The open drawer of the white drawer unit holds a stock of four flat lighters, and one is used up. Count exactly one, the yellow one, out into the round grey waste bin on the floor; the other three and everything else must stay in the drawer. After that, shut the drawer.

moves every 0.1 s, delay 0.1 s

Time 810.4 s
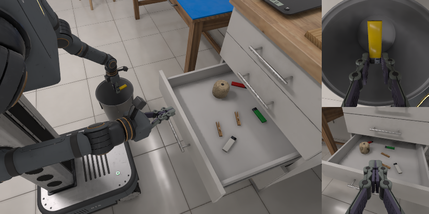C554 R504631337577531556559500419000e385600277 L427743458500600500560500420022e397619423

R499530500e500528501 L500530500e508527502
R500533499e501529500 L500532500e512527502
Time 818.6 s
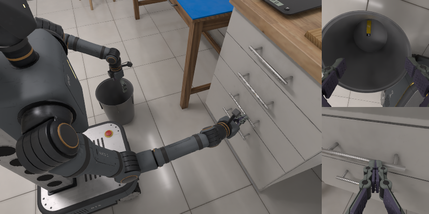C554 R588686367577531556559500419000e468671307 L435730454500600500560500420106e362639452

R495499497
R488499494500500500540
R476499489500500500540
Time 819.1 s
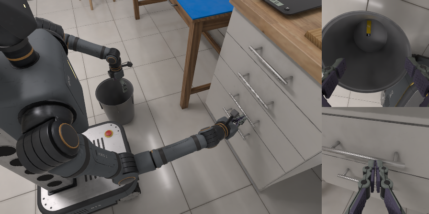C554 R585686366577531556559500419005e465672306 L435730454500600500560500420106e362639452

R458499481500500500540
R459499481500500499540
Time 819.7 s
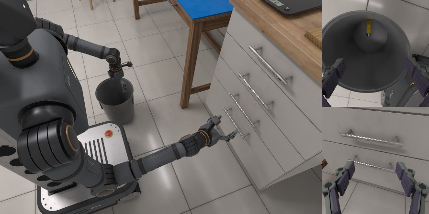C554 R566686357577531556559500419087e447678298 L435730454500600500560500420106e362639452

hold
hold
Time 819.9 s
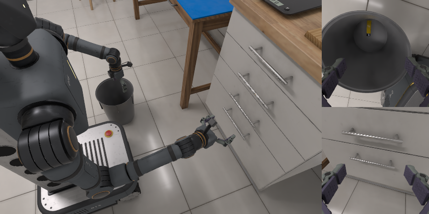C554 R563685356577531556559500419106e444678296 L435730454500600500560500420106e362639452

R499499499
hold
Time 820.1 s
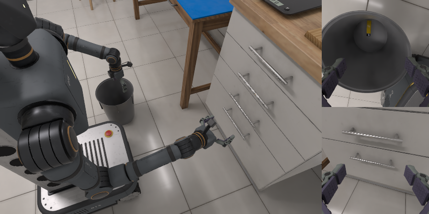C554 R563686356577531556559500419106e444678296 L435730454500600500560500420106e362639452

hold
hold
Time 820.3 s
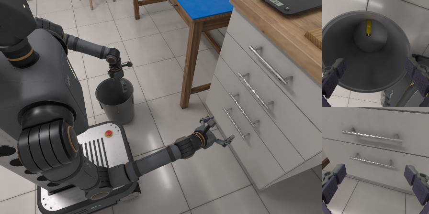C554 R563686356577531556559500419106e444678296 L435730454500600500560500420106e362639452

hold
hold
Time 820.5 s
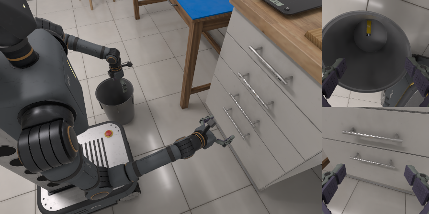C554 R563686356577531556559500419106e444678296 L435730454500600500560500420106e362639452

hold
hold
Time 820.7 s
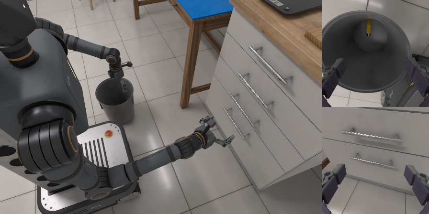C554 R563686356577531556559500419106e444678296 L435730454500600500560500420106e362639452

done
